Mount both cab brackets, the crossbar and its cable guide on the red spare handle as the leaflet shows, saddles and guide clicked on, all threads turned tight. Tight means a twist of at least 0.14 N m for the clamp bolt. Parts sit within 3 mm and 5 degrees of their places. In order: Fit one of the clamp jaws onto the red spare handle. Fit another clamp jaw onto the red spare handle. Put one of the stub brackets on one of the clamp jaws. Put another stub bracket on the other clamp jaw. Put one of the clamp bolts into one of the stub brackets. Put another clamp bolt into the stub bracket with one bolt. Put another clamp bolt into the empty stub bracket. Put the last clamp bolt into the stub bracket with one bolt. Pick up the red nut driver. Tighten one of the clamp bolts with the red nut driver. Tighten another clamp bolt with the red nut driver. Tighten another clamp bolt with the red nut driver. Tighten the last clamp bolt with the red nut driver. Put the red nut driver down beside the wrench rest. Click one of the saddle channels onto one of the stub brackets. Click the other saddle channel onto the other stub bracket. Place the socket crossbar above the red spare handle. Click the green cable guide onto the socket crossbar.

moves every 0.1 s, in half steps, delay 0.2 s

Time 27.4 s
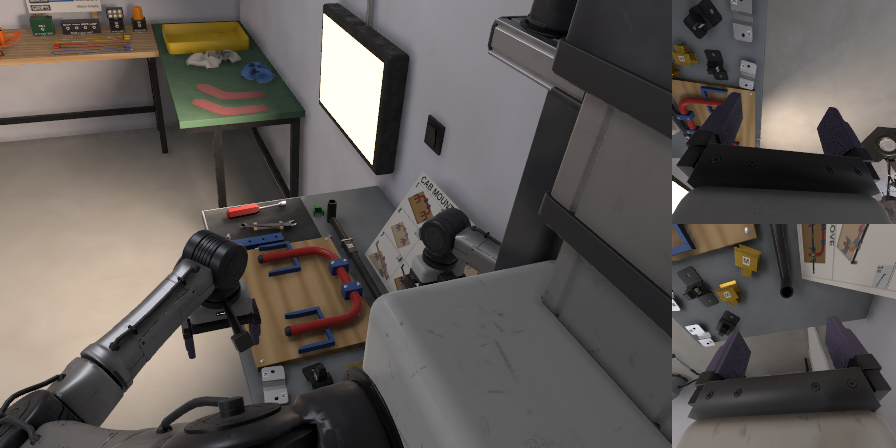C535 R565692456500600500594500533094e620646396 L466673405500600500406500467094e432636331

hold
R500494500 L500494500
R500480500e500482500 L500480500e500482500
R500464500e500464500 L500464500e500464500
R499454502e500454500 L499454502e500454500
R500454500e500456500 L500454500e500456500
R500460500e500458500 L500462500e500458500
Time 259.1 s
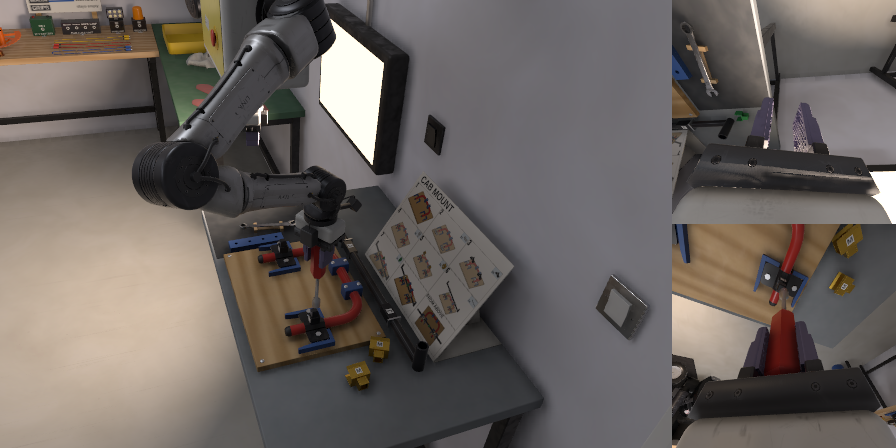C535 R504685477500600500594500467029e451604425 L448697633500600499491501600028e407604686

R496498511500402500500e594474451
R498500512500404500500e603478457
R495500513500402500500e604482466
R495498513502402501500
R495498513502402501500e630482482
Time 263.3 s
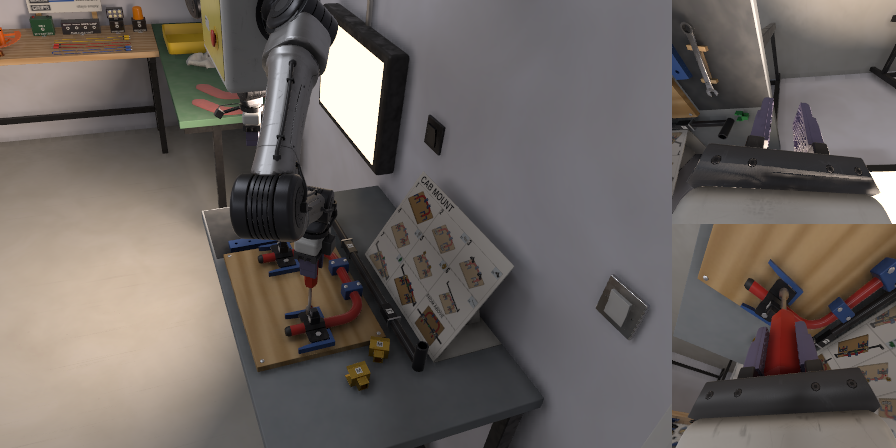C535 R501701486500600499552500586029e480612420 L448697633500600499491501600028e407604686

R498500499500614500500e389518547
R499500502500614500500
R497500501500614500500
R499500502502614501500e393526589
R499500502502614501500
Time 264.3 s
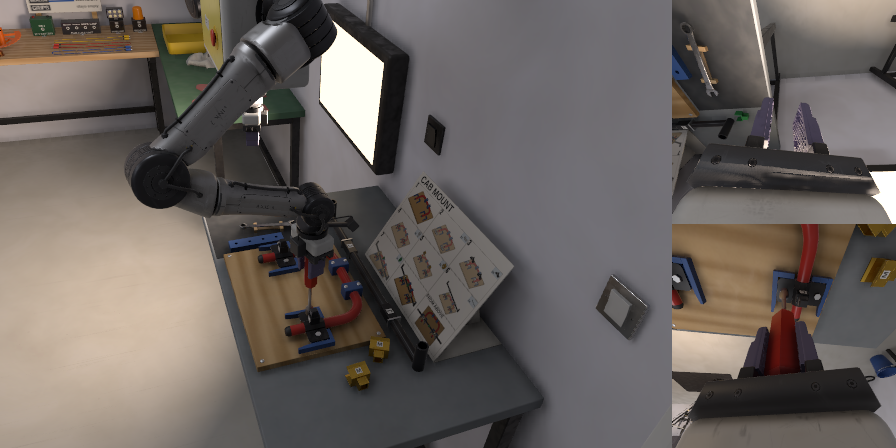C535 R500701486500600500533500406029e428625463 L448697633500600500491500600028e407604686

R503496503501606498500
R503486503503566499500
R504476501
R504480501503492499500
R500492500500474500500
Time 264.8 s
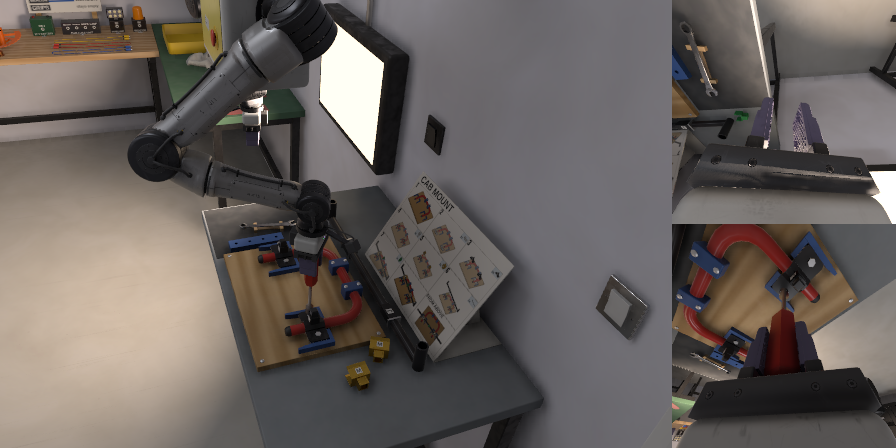C535 R501698486500600501472501404029e422629489 L448697633500600499491501600028e407604686

R500500500500438500500
R501500498500404500500
R499500496500390500500
R499500497500388500500
R500500500500386500500e559470373
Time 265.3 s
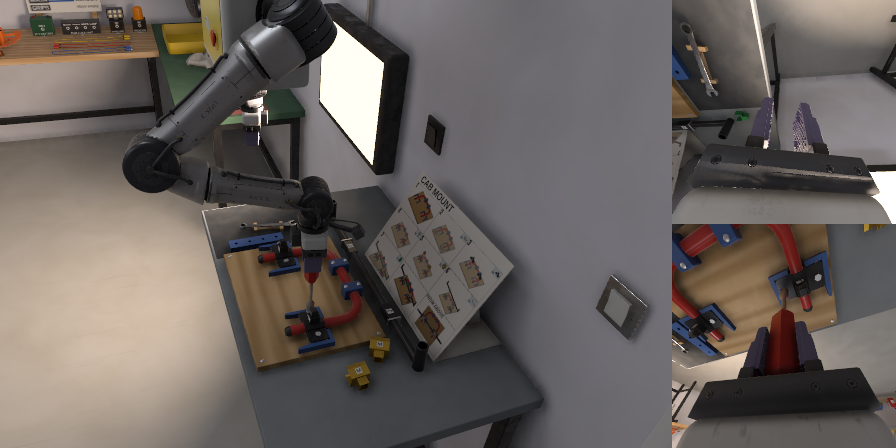C535 R501697486500600500535500406029e426625466 L448697633500600499491501600028e407604686

R500498500500388500500
R500498500502388501500
R501498498502388501500
R501500498500388500500e605472411
R500500500500388500500
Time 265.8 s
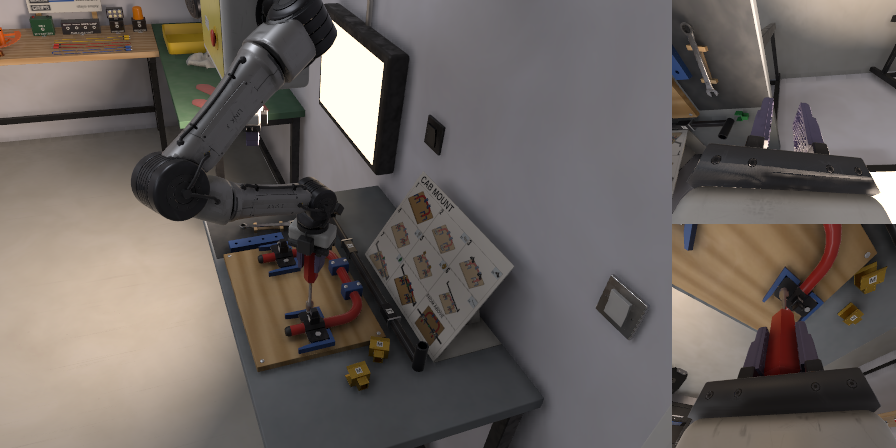C535 R501697486500600500600500495029e448617434 L448697633500600499491501600028e407604686

R500500500500388500500
R503498499500388500500e610480451
R502498501500388500500
R501498503500388500500
R500500500500390500500e590486482
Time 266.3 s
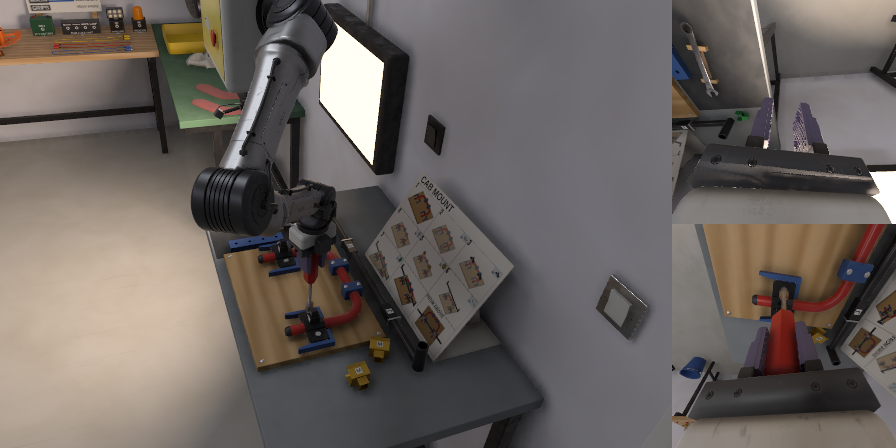C535 R501697486500600500563500578029e477611419 L448697633500600499491501600028e407604686

R501500498500388500500
R500500500499388502500
R502498501499390502500e556494499
R499498502500390500500
R497500501502396501500
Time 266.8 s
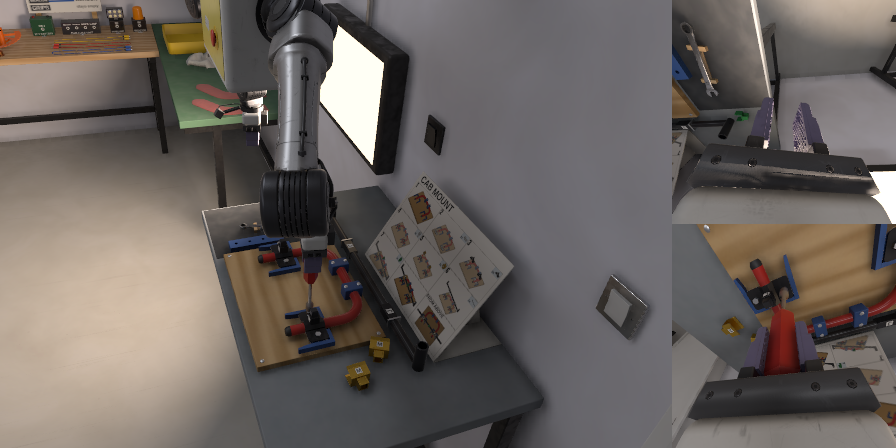C535 R501697486500600499464501593029e498608417 L448697633500600499491501600028e407604686

R500500500500434500500
R500500500500476500500
hold
hold
R503512499
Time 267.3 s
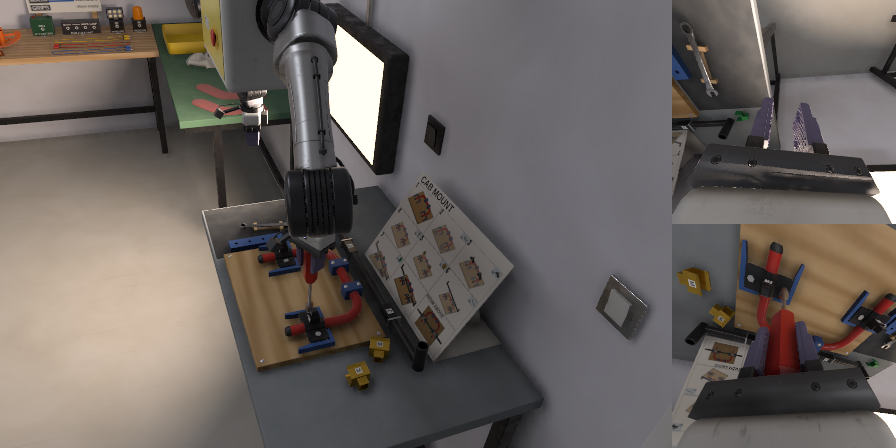C535 R501698486501600500423501564029e504608417 L448697633500600499491501600028e407604686

R502524501
R501518503
hold
R501500498
hold
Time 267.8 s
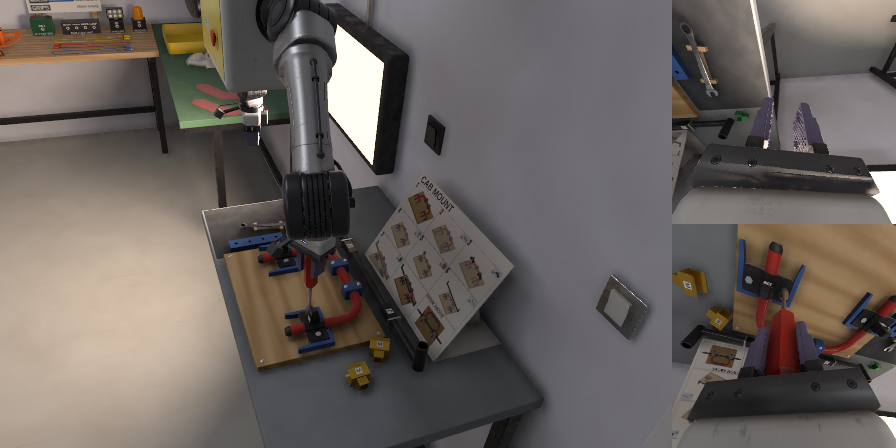C535 R501701486500600500424500564029e503610418 L448697633500600499491501600028e407604686

R500500500500508500500
R500498500498548499500
R500498500498590499500e456506499
R501500498500610500500
R501500498500614500500
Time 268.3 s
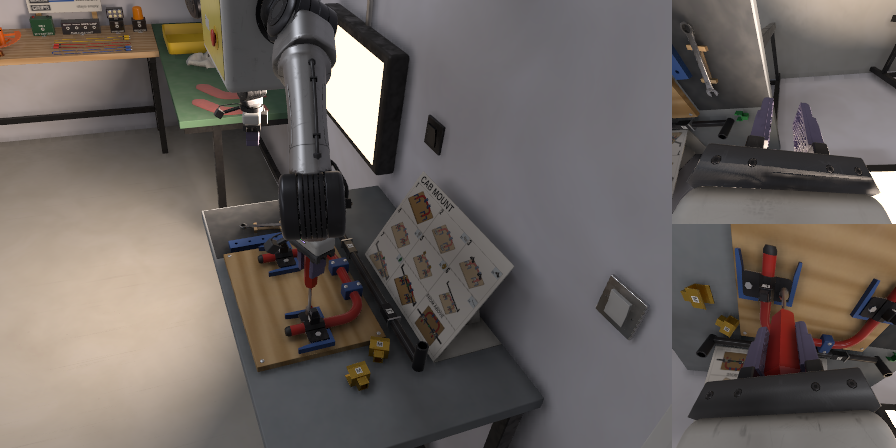C535 R501701486500600500459500591029e499610418 L448697633500600499491501600028e407604686

R500500500500614500500e430508506
R497500501498616499500
R498500499500616500500e408512518
R500500500500614500500
R498500499500614500500e395516538
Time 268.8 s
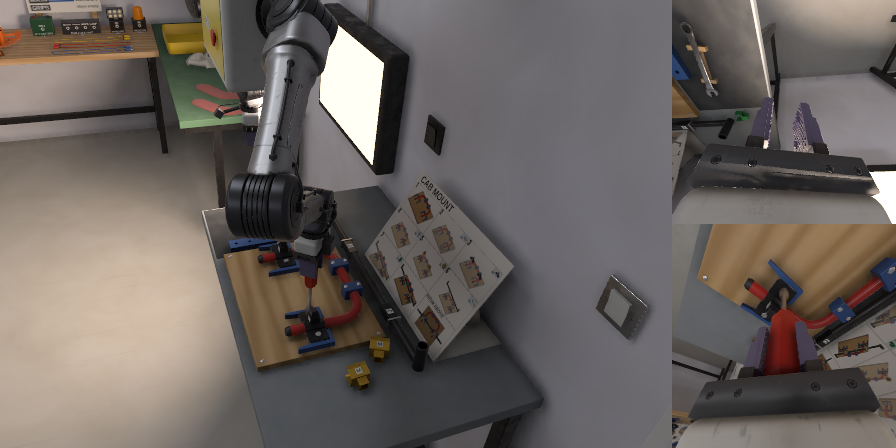C535 R501701486500600499552501585029e479613420 L448697633500600499491501600028e407604686

R497500501500614500500
R497500501500614500500e385522564
R499500502502614501500
R499500502502614501500
R499500502502614501500e402528605
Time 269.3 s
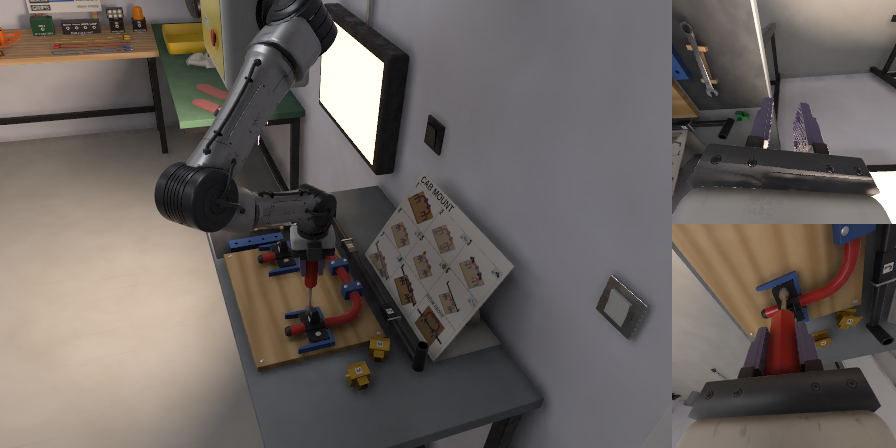C535 R501701486500600500599500485029e449618434 L448697633500600499491501600028e407604686

R499500502501616498500
R501500504501614498500
R503500503500614500500
R503498503502614501500
R503500503501614498500
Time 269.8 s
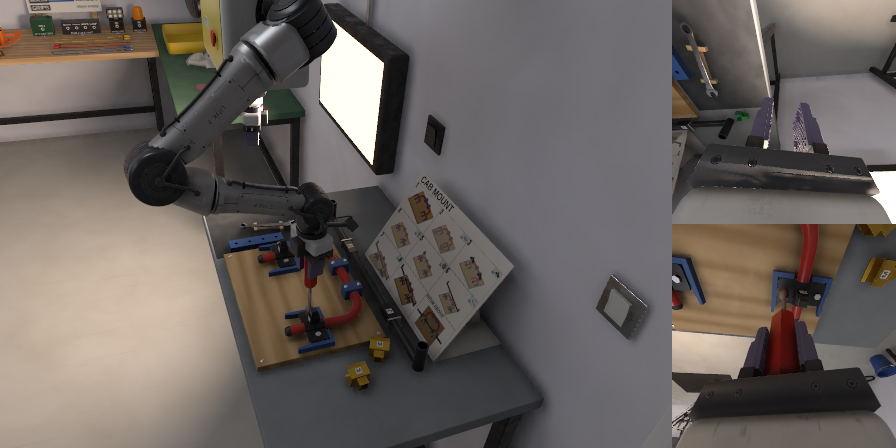C535 R501701486500600500543500410029e427626466 L448697633500600499491501600028e407604686

R503498503501606498500
R503486503501566498500
R504476501
R502482501503492499500
R501492498501474498500
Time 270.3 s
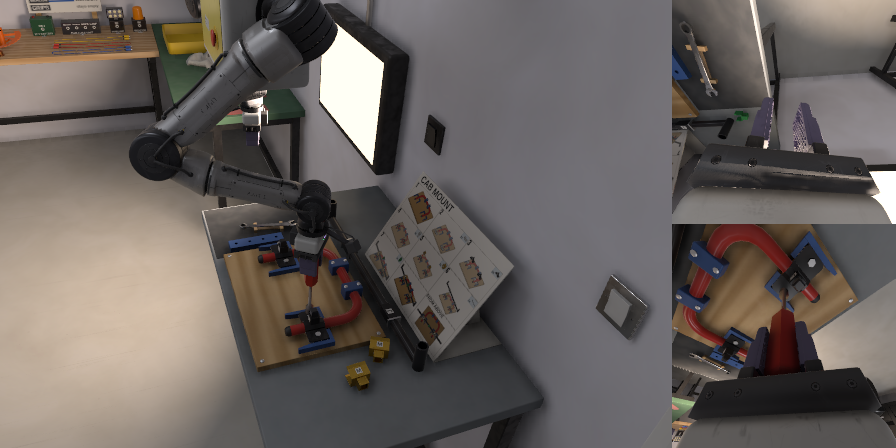C535 R501698487500600500472500404029e422630491 L448697633500600499491501600028e407604686

R500498500500438500500e505486429
R500500500500406500500
R501500498500390500500
R501500498502386501500
R501498498502388501500
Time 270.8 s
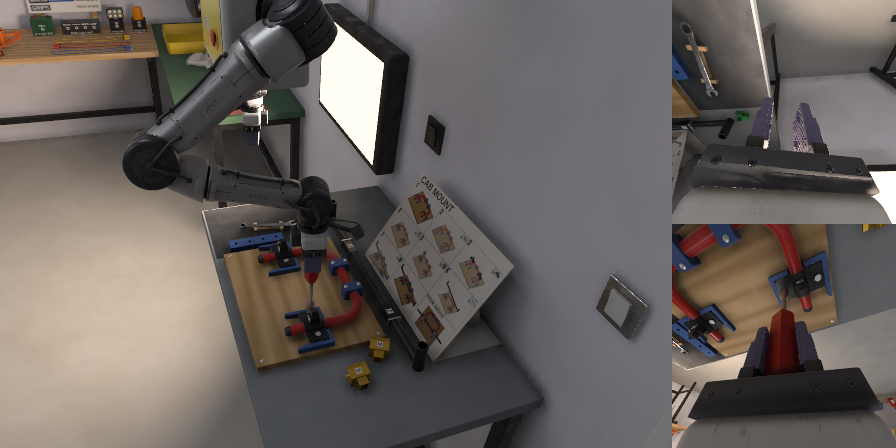C535 R501698486500600500535500406029e425625469 L448697633500600499491501600028e407604686

R498498499500388500500e568470378
R498500499500388500500
R500500500500388500500
R503498499500388500500e605472406
R503498499500388500500
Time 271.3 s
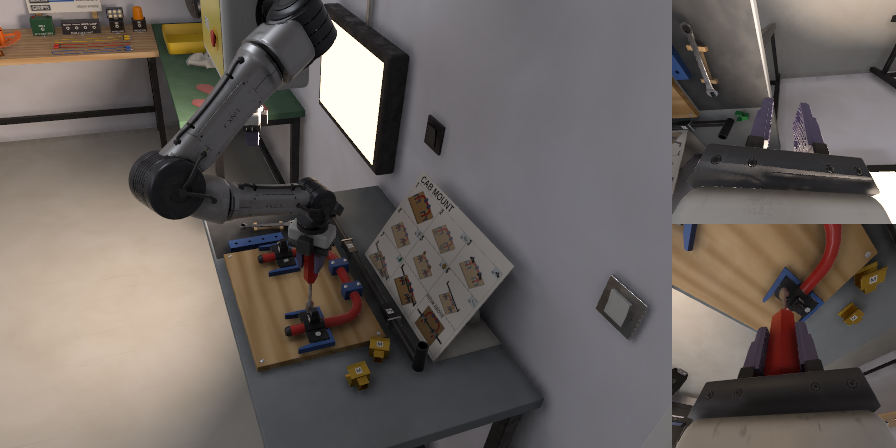C535 R501698486500600500599500484029e446617436 L448697633500600499491501600028e407604686

R502500501500388500500
R501500498500388500500e614478446
R501498498499390502500
R500498500499388502500e600484471
R502500501500388500500
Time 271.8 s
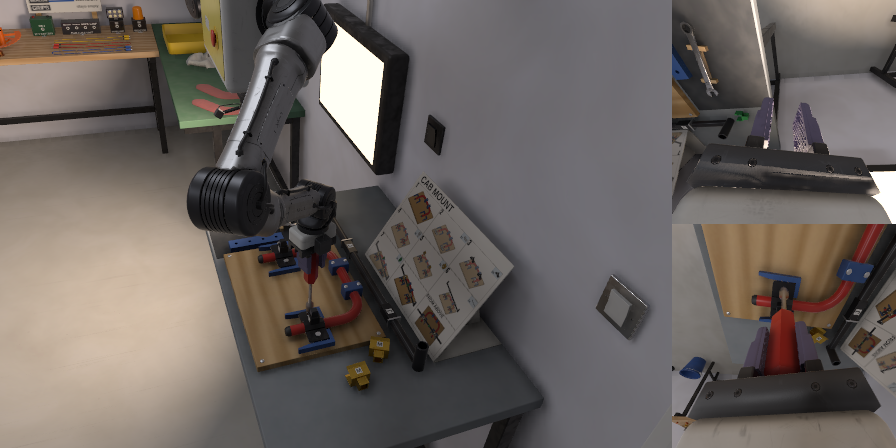C535 R501698486500600499554501584029e476611420 L448697633500600499491501600028e407604686

R499500502502388501500
R502500501500388500500e571490492
R502498501500390500500
R497500501499390502500
R500498500500396500500
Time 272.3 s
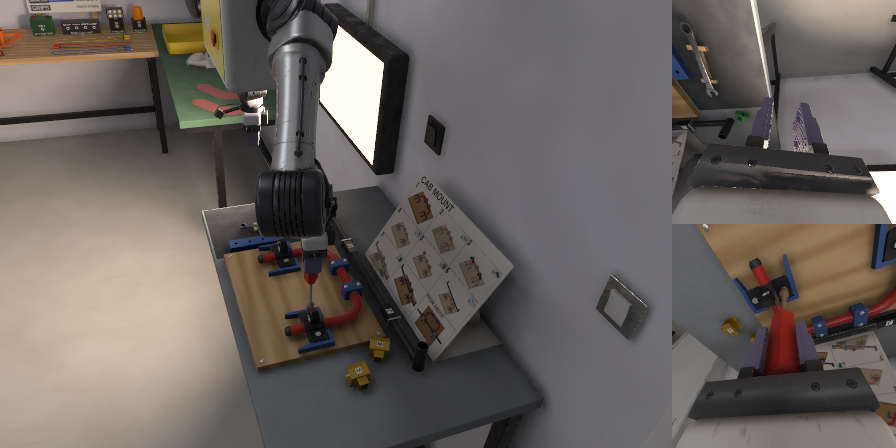C535 R501698486501600499455501589029e497609417 L448697633500600499491501600028e407604686

R500498500500434500500
hold
hold
R500500500500500500500
hold
